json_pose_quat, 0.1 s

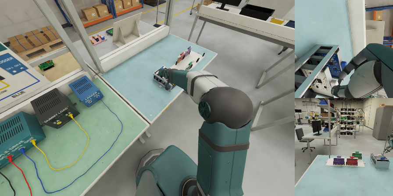R 451 581 146, 64 9 -77, -14 99 0, 8, tips 15 30 125, 16 64 126, 6 43 74. Base. Head 52 58. Camera -17 227 716, 33 42 -85, 79 -62 0
{"arm": {"position": [0.451, 0.581, 0.146], "rotation": [0.342, -0.068, 0.937, 0.023], "gripper": 0.008, "thumb": [0.015, 0.030, 0.125], "index": [0.016, 0.064, 0.126], "middle": [0.006, 0.043, 0.074]}, "base": [0.000, 0.000, 0.000], "head": [0.906, 1.011]}

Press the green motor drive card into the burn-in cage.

{"arm": {"rotation": [0.341, -0.068, 0.937, 0.023], "gripper": 0.009, "index": [0.015, 0.063, 0.126], "middle": [0.006, 0.043, 0.073]}, "base": [0.001, 0.000, 0.000], "head": [0.903, 1.011]}
